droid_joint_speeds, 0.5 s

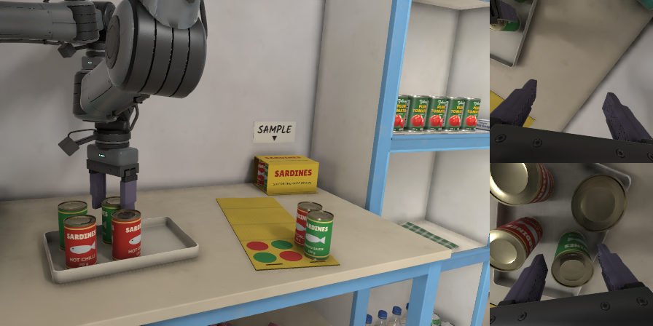R joints -5 -4 -74 79 33 -80 30, 146 125 81, 0 0 -100, -20 98 0, 72. L joints -33 2 7 135 24 -103 -29, 228 319 251, 0 0 -100, 0 100 0, 94. Torso joints 711. Base. Camera -255 -583 361, 73 65 -22, 68 -73 6

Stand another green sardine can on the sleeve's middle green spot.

[0.00, 0.00, 0.00, 0.00, 0.00, 0.00, 0.00, 0.53, 0.00, 0.00, 0.00, 0.00, 0.00, 0.00, 0.00, 0.00, 0.000, 0.000, 0.000, 0.000]
